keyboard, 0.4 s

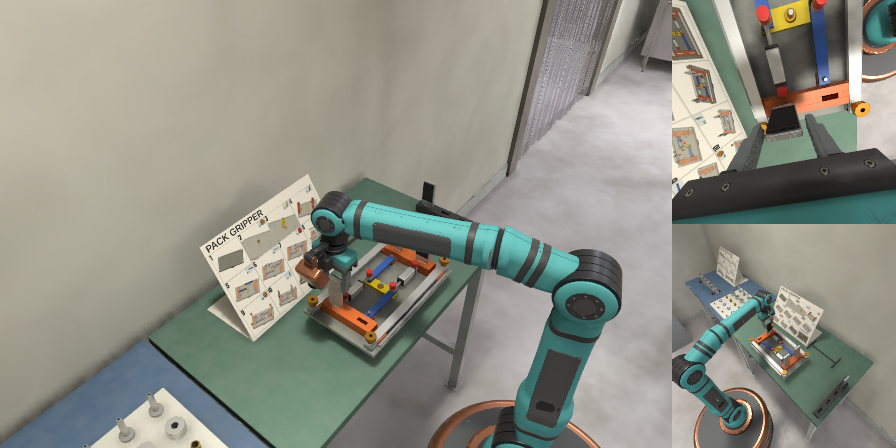R -21 953 933, 0 100 0, 77 0 -64, 58. Base. Camera 1130, -1 63 77, 100 2 0

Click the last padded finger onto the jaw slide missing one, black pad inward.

> d9 r49 w14
